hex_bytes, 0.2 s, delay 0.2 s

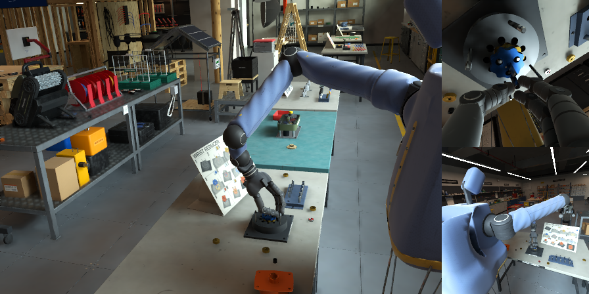R 184 783 1424, 52 85 -9, 69 -36 63, 1, tips 0 -12 177, 15 14 178, -15 8 177. Base. Camera 871, -2 33 94, 100 5 0

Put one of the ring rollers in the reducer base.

8067F281A800800800FFF800800800800800800800800800800800800
